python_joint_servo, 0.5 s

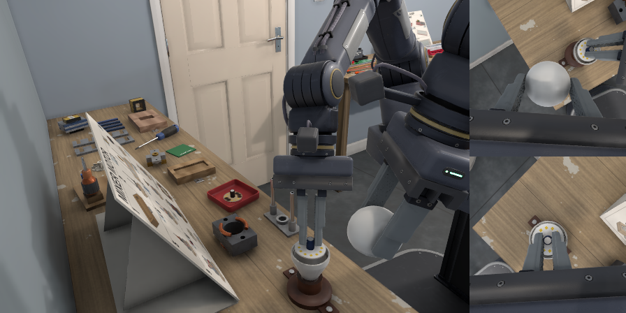R joints -37 61 -12 66 6 42 150, 580 143 113, 23 34 -91, 83 -55 0, 11. L joints -20 29 -34 86 12 50 134, 566 251 198, 30 -17 -94, -49 -87 0, 58. Torso joints 434. Camera 821 484 449, -32 -84 -43, -92 39 -7
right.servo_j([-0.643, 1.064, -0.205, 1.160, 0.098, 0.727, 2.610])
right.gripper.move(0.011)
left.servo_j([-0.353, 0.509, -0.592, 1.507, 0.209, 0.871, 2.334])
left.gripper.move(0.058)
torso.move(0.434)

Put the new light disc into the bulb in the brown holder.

right.servo_j([-0.634, 1.075, -0.203, 1.182, 0.102, 0.693, 2.599])
right.gripper.move(0.007)
left.gripper.move(0.052)
